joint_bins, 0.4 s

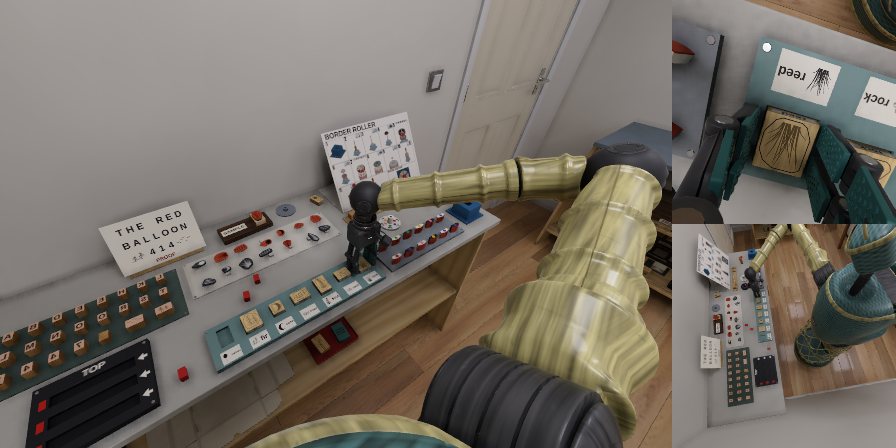R joints 149 83 13 123 85 72 -138, 525 -498 31, 0 0 -100, 11 99 0, 50. Torso joints 628. Base. Head -40 40. Camera 115 -56 682, 59 -49 -65, -64 -77 0

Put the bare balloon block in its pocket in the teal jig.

124 110 137 118 144 124 146 187 128 128 128 128 128 128
